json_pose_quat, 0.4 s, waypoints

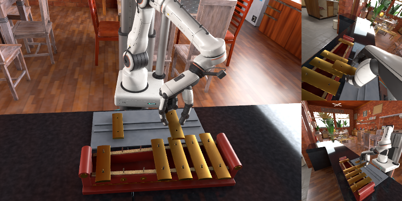R 565 163 147, 30 5 -95, 13 -99 -1, 23, tips 21 36 177, 21 97 178, 9 64 89, -14 60 80, -31 59 73. Base. Camera 1158 18 711, -78 7 -62, 2 100 8
{"arm": {"position": [0.565, 0.163, 0.147], "rotation": [0.014, -0.986, -0.065, -0.151], "gripper": 0.023, "thumb": [0.021, 0.036, 0.177], "index": [0.021, 0.097, 0.178], "middle": [0.009, 0.064, 0.089], "ring": [-0.014, 0.060, 0.080], "little": [-0.031, 0.059, 0.073]}, "base": [0.000, 0.000, 0.000]}

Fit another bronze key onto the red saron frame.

{"arm": {"position": [0.681, 0.058, 0.142], "rotation": [0.010, -0.985, -0.064, -0.158], "gripper": 0.007, "thumb": [0.024, 0.070, 0.166], "index": [0.026, 0.064, 0.167], "ring": [-0.014, 0.061, 0.080], "little": [-0.030, 0.059, 0.073]}}
